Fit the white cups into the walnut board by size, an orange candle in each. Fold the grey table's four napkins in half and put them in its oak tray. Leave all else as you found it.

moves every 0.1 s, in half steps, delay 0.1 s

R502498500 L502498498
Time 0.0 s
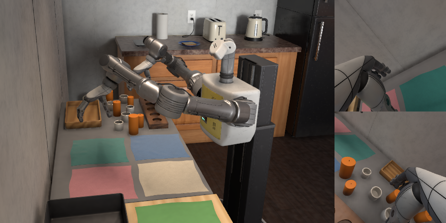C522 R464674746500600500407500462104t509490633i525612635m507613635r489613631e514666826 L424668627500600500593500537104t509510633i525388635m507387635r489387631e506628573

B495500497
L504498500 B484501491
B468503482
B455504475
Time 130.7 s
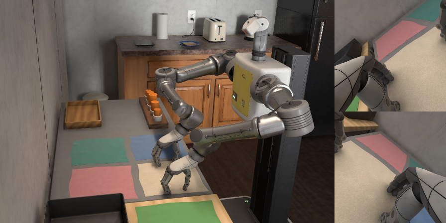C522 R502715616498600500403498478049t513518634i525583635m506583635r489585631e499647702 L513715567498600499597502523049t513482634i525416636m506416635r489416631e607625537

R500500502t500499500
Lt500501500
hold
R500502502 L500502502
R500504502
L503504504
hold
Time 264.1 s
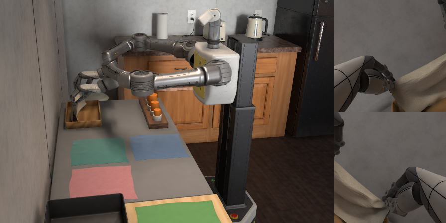C522 R372687766450586488417448480000t519551631i527555636m505556633r489551632e455634854 L383689718454588489585548520000t521438631i526425636m506432632r489431631e474638655

R500486498502500498500t503527484 L502484498501500496500t503472482
R498484498501500496500t503527484 L500482498501500496500t503472482
R497480496501500496500t503527484 L500480498501500496500t503472482
R497480496501500496500t503527484 L500478498501500496500t503472482
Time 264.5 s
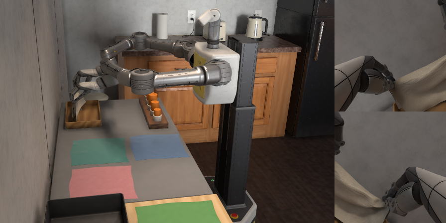C522 R372685766452587489415451480000t519551631i527555636m505556633r489551632e455632854 L382686718456589490587545521000t521438631i526425636m506432632r489431631e474636655

R497478496501500496500t503527484 L500474498501500496500t503472482
R497476496501500494500t503527484 L500472498503500493500t503472482
R495474497502500491500t503527484 L500468498503500493500t503472482
R495470497502500491500t503527484 L500468498503500493500t503472482
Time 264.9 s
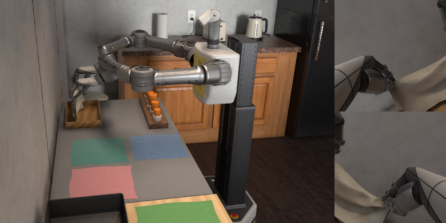C522 R371681765456589489413454480000t519551631i527555636m505556633r489551632e455628853 L382682718460591491589541521000t521438631i526425636m506432632r489431631e474633655

R497472496502500491500t503527484 L500468498502502491500t503472482
R500472498502500491500t503527484e495476487 L504468499502502489500t503472482
R504478499502500489500t503527484 L512472500502500489500t503472482
R508484500502500489500t503527484 L520480500502500491500t503472482
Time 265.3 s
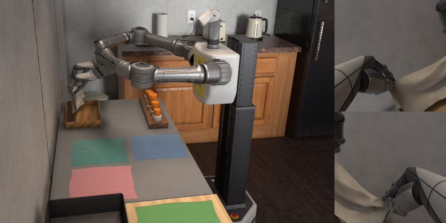C522 R370675765462592491411460479000t519551631i527555636m505556633r489551632e454623851 L382676718466594492591535521000t521438631i526425636m506432632r489431631e474629656

R515490501504500489500t503527484 L525488503502500491500t503472482
R516496501504500487500t503527484 L529494505502500489500t503472482
R518498501502500487500t503527484 L530496507502500489500t503472482
R519500503502500489500t503527484 L530496507502500491500t503472482
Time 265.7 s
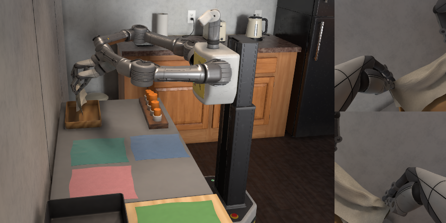C522 R373675766470595493407469478000t519551631i527555636m505556633r489551632e454620851 L387674719473596494593528522000t521438631i526425636m506432632r489431631e474626655

R519500503504500489500t503527484 L532498506502500491500t503472482
R519500503504500487500t503527484 L531498504502500489500t503472482
R519500503502500487500t503527484 L531498504502500489500t503472482
R519502503502500489500t503527484 L531498504502500491500t503472482
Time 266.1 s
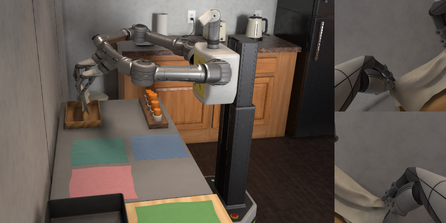C522 R376675767477597495405476478000t519551631i527555636m505556633r489551632e455619851 L393674721478597495595522522000t521438631i526425636m506432632r489431631e475625654

R519502503504500489500t503527484 L532498506502500491500t503472482
R518504501504500489500t503527484 L532500506502500489500t503472482
R518508501502500489500t503527484 L529504505502500489500t503472482
R515516501502500491500t503527484 L527512503502500491500t503472482e498514500
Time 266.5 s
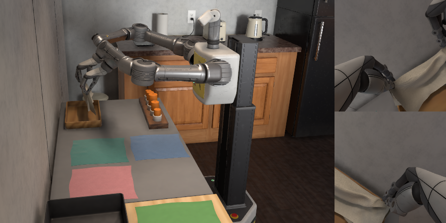C522 R380676767485599497404484478000t519551630i527555636m505556633r489551632e455618851 L399674722484599497596516522000t521438631i526425636m506432632r489431631e475625653

R511524502503500493500t503527484 L521522504501500494500t503472482e498522500
R506532499501500496500t503527484 L517532503501500496500t503472482
R504534497t503527484 L510536500t503472482
R502532498t503527484 L506536499t503472482
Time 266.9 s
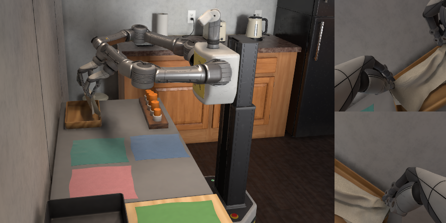C522 R382681768490599498403489477000t519551630i527555636m505556633r489551632e454620850 L404678723489599498597511523000t521438631i526425636m506432632r489431631e475628652

R502528498t503527484 L504532499t503472482
R502528500t503527484 L504528499t503472482
R502524500t503527484 L504526497t503472482
R502520498t503527484 L502522498t503472482
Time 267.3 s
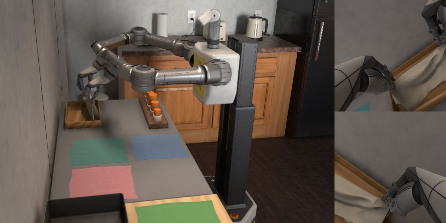C522 R381688768490599498403490478000t519551630i527555636m505556633r489551632e453623850 L404686723490599498597511523000t521438631i526425636m506432632r489431631e475631652

R502516498t503527484 L502520500t503472482
R502514500t503527484 L504516499t503472482
R502512500t503527484 L504512499t503472482
R502508498t503527484 L504508499t503472482
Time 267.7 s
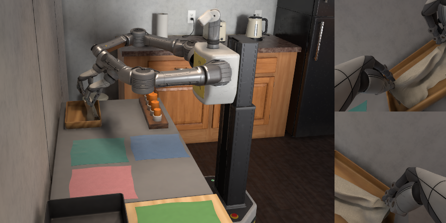C522 R381692768490599498403490478000t519551630i527555636m505556633r489551632e453625850 L404690723490599498597511523000t521438631i526425636m506432632r489431631e475634652

R502504498t503527484 L502506498t503472482
R502502498t503527484 L502504498t503472482
Rt503527484 Lt503472482
Rt503527484 Lt503472482
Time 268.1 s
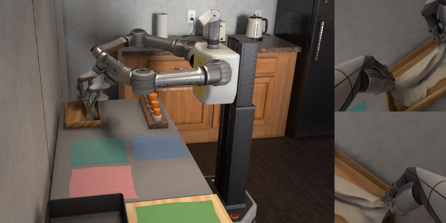C522 R381694768490599498403490478000t519551630i527555636m505556633r489551632e453626849 L404692723490599498597511523000t521438631i526425636m506432632r489431631e475635652

Rt503527484 L504498499t503472482
Rt503527484 Lt503472482
Rt503527484 Lt503472482
Rt503527484 Lt503472482
Rt503527484 Lt503472482
Rt503527484 L500498498t503472482
R502500498t503527484 L498500498t503472482
R500500498t503527484 L497502496t503472482
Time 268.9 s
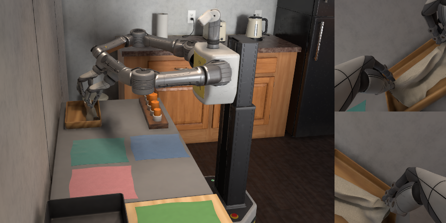C522 R381694768490599498403490478000t519551630i527555636m505556633r489551632e453626849 L404692723490599498597511523000t521438631i526425636m506432632r489431631e475635652

R498502498t503527484 L495502497t503472482
R498502498t503527484 L491502496t503472482
R497504496t503527484 L489502496t503472482
R495504497t503527484 L487504494t503472482
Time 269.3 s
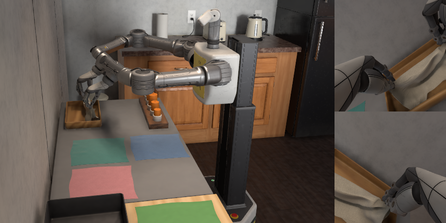C522 R380695767490599498403490477000t519551630i527555636m505556633r489551632e452627849 L402693723490599498597511523000t521438631i526425636m506432632r489431631e475635653

R493506497t503527484 L485506495500500500500t503472482
R491506498t503527484 L482506493t503472482
R491506498t503527484 L480506494t503472482
R493506497t503527484 L480508494500500500500t503472482
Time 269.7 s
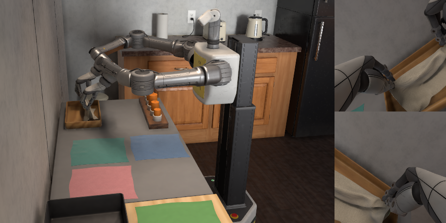C522 R378697767490599498403490478000t519551630i527555636m505556633r489551632e452628848 L398695722490599498597510523000t521438631i526425636m506432632r489431631e474636654

R493508495t503527484 L480508494t503472482
R493508495t503527484 L480508494t503472482
R493508497500500500500t503527484 L482508493t503472482
R493508497t503527484 L482510493t503472482
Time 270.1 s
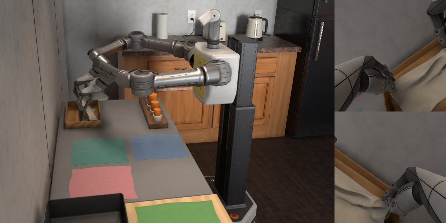C522 R376699767490599498403490477000t519551630i527555636m505556633r489551632e451629846 L393697721491600498597510523000t521438631i526425636m506432632r489431631e474638656

R493508497t503527484 L482510493t503472482
R493508497t503527484 L483510495t503472482
R493508497t503527484 L483510495t503472482
R493508495t503527484 L483512495t503472482
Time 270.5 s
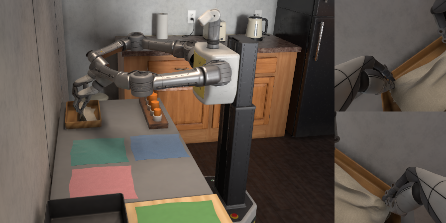C522 R374701766490599498403490478000t519551630i527555636m505556633r489551632e450631845 L389700720490600498597510523000t521438631i526425636m506432632r489431631e473639658

R493508497t503527484 L482512493t503472482
R493508497t503527484 L484512493t503472482
R495508497t503527484 L485512495t503472482
R495508497t503527484 L487512494t503472482
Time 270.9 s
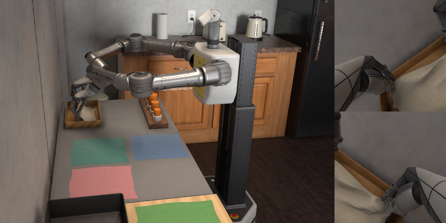C522 R372703766490599498403490477000t519551630i527555636m505556633r489551632e449632843 L385702719490600498597510523000t521438631i526425636m506432632r489431631e472641660

R495508497t503527484 L489510494t503472482
R497506496t503527484 L489508496t503472482
R498504498t503527484 L491506496t503472482
R498502498t503527484 L493504497t503472482
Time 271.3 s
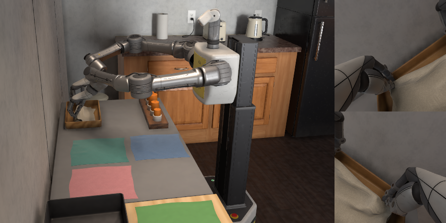C522 R371705765490599498403490477000t519551630i527555636m505556633r489551632e449634842 L382705718490600498597510523000t521438631i526425636m506432632r489431631e472643662

Rt503527484 L495502497t503472482
R502500498t503527484 L498502498t503472482e500516508
R502500500t503527484 Lt503472482
Rt503527484 Lt503472482
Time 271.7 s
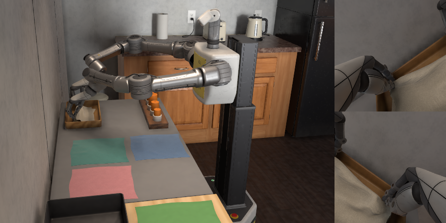C522 R370706765490599498403490477000t519551630i527555636m505556633r489551632e448634841 L380706718490600498597510523000t521438631i526425636m506432632r489431631e472644663

Rt503527484 Lt503472482
Rt503527484 Lt503472482
Rt503527484 Lt503472482
Rt502525486i492477489m500494497r500501500 Lt502475485i496524492
Rt500509495i496491496m501503499r500509501 Lt499494496i497516496m501499501r499497500
R502498498t497486502i498509499m501514501r500518501 Lt495522503i498504499m501494503r500493500
Rt495474504i499516500m501515502r500526501 Lt494535504i499498500m501491503r500492500
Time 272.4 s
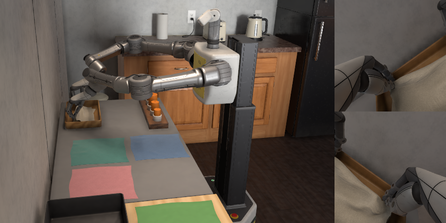C522 R370706765490599498403490477000t519551630i527557636m506558633r489556632e448634841 L380706718490599498597510523000t520440631i526427636m506432633r489429631e472645663

Rt495471504i500518500m501519502r500518500 Lt494535502i499495500
Rt497484502i500514500m500510501r500508499
Rm500505500 Lt499507500i500498500
Rr500500499
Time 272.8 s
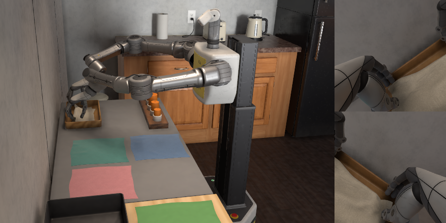C522 R370706765490599498403490477036t514524634i526575636m507577635r489577632e448634841 L380706718490599498597510523036t514476634i524424635m507423636r489423631e472645663

Rt500501500m500499500
Lt500499500
L502500500
R502500500
L502502498
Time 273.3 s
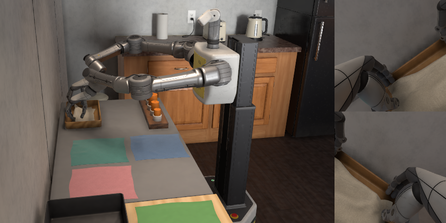C522 R370706765490599498403490477036t514525634i525576635m506577635r489577631e448634841 L380706718490599498597510523036t514475634i525423635m507423636r489423631e472645663

R502502498 L504502497
R502502498 L504502497
R502502498 L504502497
R502502498 L502502500
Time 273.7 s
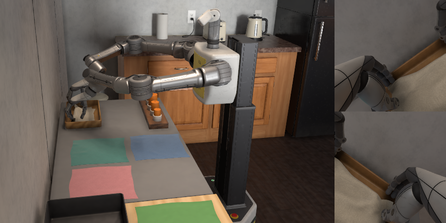C522 R369707765490599498403490477036t514525634i525576635m506577635r489577631e448635841 L380707718490599498597510523036t514475634i525423635m507423636r489423631e472645663

R502502498 L502502500
hold
R502500500 L504500499
L504500499
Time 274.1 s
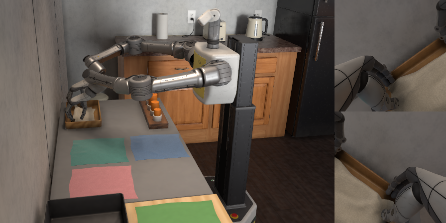C522 R369708765490599498403490477036t514525634i525576635m506577635r489577631e448635841 L380708718490599498597510523036t514475634i525423635m507423636r489423631e472646663

hold
hold
hold
R502494498 L504494497
R504490497500500498500 L504490497
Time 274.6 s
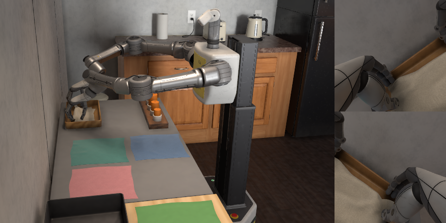C522 R369708765490599498403490477036t514525634i525576635m506577635r489577631e448636841 L380708718490599498597510523036t514475634i525423635m507423636r489423631e472646663

R504482499 L504482499502500498500
R504476499502500498500 L504478499
R504472499 L504472499500500498500
R506468501502500498500 L506468499500500498500
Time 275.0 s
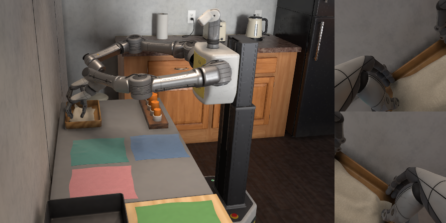C522 R369705765492600498403491477036t514525634i525576635m506577635r489577631e448634841 L381705718491600498597509523036t514475634i525423635m507423636r489423631e472644663

R509468502501500496500 L510466500501500496500
R513470504 L515470501
R520474506501500496500 L519474505501500496500
R524478508501500496500 L525478503501500496500
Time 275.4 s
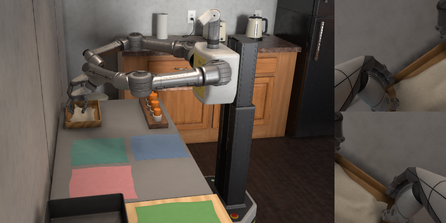C522 R371700766494600499403494477036t514525634i525576635m506577635r489577631e449631842 L382700718493600499597507523036t514475634i525423635m507423636r489423631e472641662

R526482509501500496500 L527482505501500496500
R528486509501500496500 L529486505501500496500
R526488509 L525488505501500496500
R522490508502498498500 L523490502
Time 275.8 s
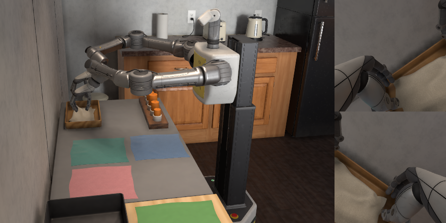C522 R376696768497600499403497477036t514525634i525576635m506577635r489577631e450628845 L388696720497600499597503523036t514475634i525423635m507423636r489423631e472638660

R515492505502498498500 L516492501
R510494500 L512496500502500498500
R506496499
L504498499
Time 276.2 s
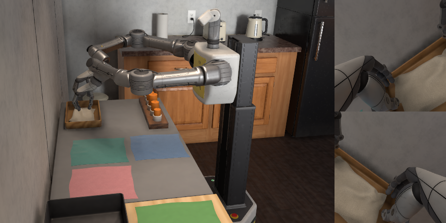C522 R379695769498600500403498476036t514525634i525576635m506577635r489577631e452627847 L391695720498600500597502523036t514475634i525423635m507423636r489423631e473637658

hold
hold
R502502500t500499500i500502500m500502500r500501500 L504502499t500501500i500499500m500499500r500499500
R502508500t499495500i500505500m500505500r500505500 L504510499t499505500i500495500m500495500r500495500
R502520500500502498500t499492500i500509500m500508500r500508500 L506520499t499508500i500492500m500492500r500492500
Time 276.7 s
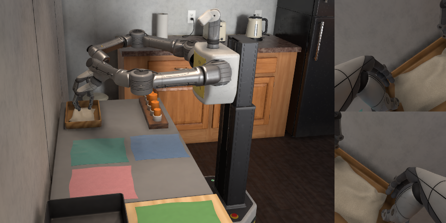C522 R379695770498600500403498476036t514525634i525576635m506577635r489577631e452627848 L391695720499600500597501523036t514475634i525423635m507423636r489422631e473637658

R502528500r500507500 L508526499t498510500i500490500m500490500r500490500
R500532502m500504500 L508532499498500500500
R500534502 L508534499i500496500
R502534502 L508536499
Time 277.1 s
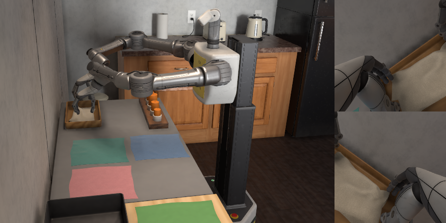C522 R379701770499600500403499477052t513517634i525585635m507585635r489585631e451630847 L392701720499600500597502523056t513485634i525413635m507413636r489412631e473640658

R502536500 L508536499
R502534500 L506532499
R502530500 L504530499
R504522499 L502522500
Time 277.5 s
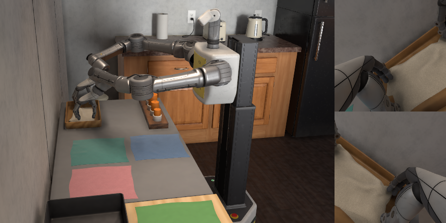C522 R378709770499600500403499477052t513517634i525585635m507585635r489586631e451634846 L392708720499600499597502523058t512486634i525412635m507412636r489411631e473644659

R504514499 L502514500e501522506
Le501516504
L504502497
hold
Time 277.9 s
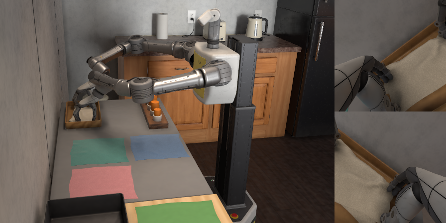C522 R378712770499600500403499477052t513517634i525585635m507585635r489586631e451636846 L392712720499600499597501523059t512486634i525412635m507412636r489411631e473647659

hold
R502500500
R502502500 L504500499
R502504498 L504504499
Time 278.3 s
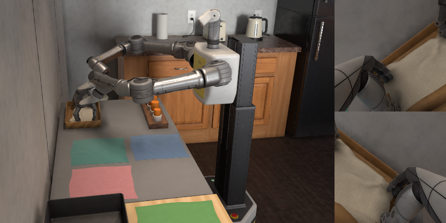C522 R378712770499600500403499477052t513517634i525585635m507585635r489586631e451636846 L392712720499600499597502523059t512486634i525412635m507412636r489411631e473647659

R502504498 L502506500
R504506499 L502506498
R504506499 L502506498
R504504499i499500500
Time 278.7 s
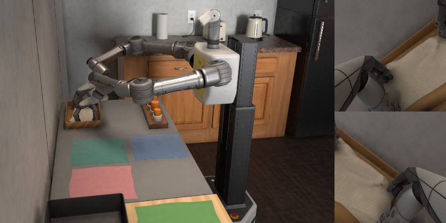C522 R378714770499600500403499477052t513517634i525585635m507585635r489586631e450636846 L392714720498600499597502523058t512486634i525412635m507412635r489411631e473648659

R502506500t500499500 L504506497
hold
Lt500501500m499499500
Lt500502499
Rt500499500
Rt500501500i500498500m500499500r500498500 Lt500499500i500502500m500502500r500502500
Rt501505500i500495500m500495500r500495500 Lt501495500i500505500m500505500r500505500
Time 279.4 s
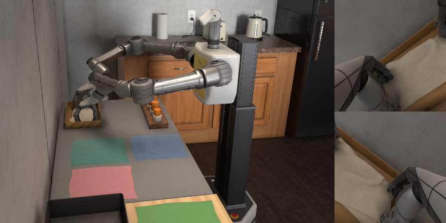C522 R378714770499600499403499477052t513517634i525585635m507585635r489586631e450637845 L392714720498600499597502523059t513486634i525412635m506411635r489411631e473648659

R502506500r500495500
Ri500495500m500495500r500495500 L502506498i500505500m500505500r500505500
Rt501504500i500495500m500496500r500495500 Lt501495500i500505500m500505500r500505500
Rt501504500i500495500m500496500r500495500 Li500505500r500505500
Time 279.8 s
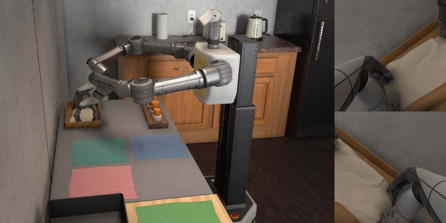C522 R378714770499600499403499477046t513519634i525581635m507580635r489580631e450637845 L392714720498600499597502523052t513484634i525415636m506416635r489416631e473648659

Rt501504500i500495500m500496500r500495500 Li500505500m500504501r500505500
Rt501505500i500495500m500496500r500495500 Lt501496501i500505500m500504501r500505500
Ri500495500m500496500r500495500 Li500505500m500505500r500505500
Rt501505500i500495500m500496500r500495500 Lt501495500i500506500m500505500r500505500
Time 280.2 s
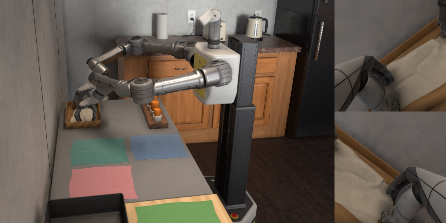C522 R378714770499600499403499477038t514522634i525577635m506575635r489574631e450637845 L392714720498600499597502523045t513481634i525420636m506421635r489423631e473648659

Rt501505500i500495500m500496500r500495500 Lt501494500i500506500m500505500r500505500
Rt501505500i500494500m500496500r500495500 Li500506500m500505500r500505500
Rt501505500i500494500m500496500r500495500 Lt501495500i500506500m500505500r500505500
Rt501505500i500494500m500496500r500495500 Lt501494500i500506500m500505500r500505500
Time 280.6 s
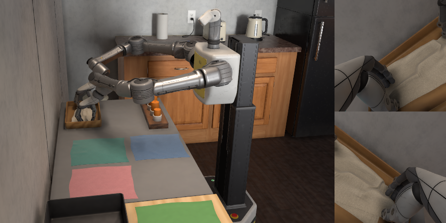C522 R378714770499600499403499477028t515526634i525571636m506570635r489568631e450637845 L392714720498600499597502523035t514478634i525426636m506427635r489429631e473648659

Rt501505500i500494500m500496500r500495500 Lt501493500i500506500m500505500r500505500
Rt501505500i500494500m500496501r500495500 Lt501493500i500507500m500505500r500505500
R504508499t501505500i500493499m500496500r500494500 Lt501493500i500507500m500505500r500505500
Rt501505500i500493499m500495500r500494500 Lt501493500i500507500m500505500r500505500
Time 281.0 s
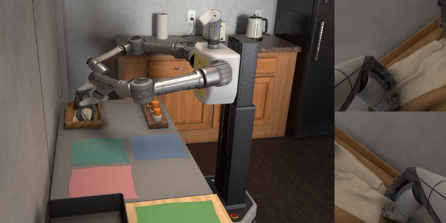C522 R378714770499600499403498477018t515532634i525565636m506565635r489561632e450637845 L392714720498600499597502523025t515474635i525433636m506433635r489435631e473648659

Rt501505500i500494500m500495500r500494500 Lt501493499i500507499m500505500r500505500
Rt501506500i500495500m500495500r500494500 Lt501492499i500508499m500505500r500505500
Rt501506500i500494500m500495500 Lt501493499i500508499m500505500r500505500
Rt501506500i500494499m500495500 Lt501494500m500505500r500505500
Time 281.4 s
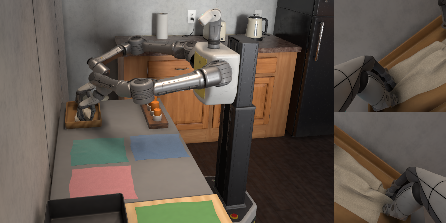C522 R378714770499600499403499477006t516537635i525558636m506559635r489554632e450637845 L392714720498600499597502523012t516468634i525440636m506439635r489442631e473648659

Rt501507500i500494499m500495500 Lt501494500i499506499m500505500r500505500
Rt501503499i499497499m500494499 Lt501494500i499506499m500505500
Rt502512496i498493497m500496498 Lt500498500m500505500
Rt504529489i495484493m499491495 Lt501488497i498506498m500503499
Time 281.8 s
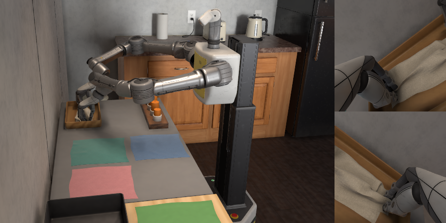C522 R378713770499600499403499477002t516538636i526555636m507556637r489552632e450637845 L393714720498600499597502523003t516464635i525445636m507445636r489448631e473648659

Rt506542480i494478489m499488493 Lt503472490i496513494m499507496
Rt506546477i494477488m499487493 Lt506458481i494520490m499511494
Rt506545477i495476487 Lt506457478i495523488m499511493
Rt506544477 Lt506459478
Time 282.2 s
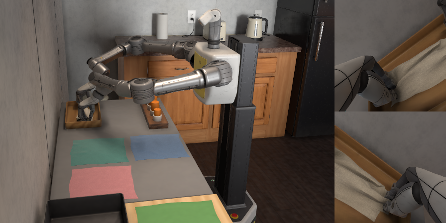C522 R379714770499600499403499477000t517539635i525554636m509555635r489552632e450637845 L393714720498600499597502523000t517461635i523447635m506448635r489448631e473648659

Rt506544477i493475487 Lt506459478m498512494
Rt506543477 Lt506459479
Rt506543477 Lt506459478
Rt506543477 Lt506458478i493524487
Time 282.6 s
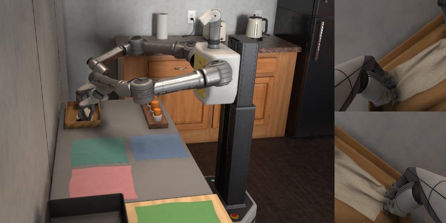C522 R378714770499600499403499477000t517540635i525555636m509555635r489552632e450637845 L393714720498600499597502523000t517460635i525447635m508447635r489448631e473648659

Rt506543477 Lt506458478
Rt506543477 Lt506458478
Rt506543477 Lt506458478i493523488
Rt506543477 Lt506458478m497513493
Rt506543477 Lt506458478
Rt506543477 Lt506458478
Rt506543477 Lt506459478
Rt506543477 Lt506459478
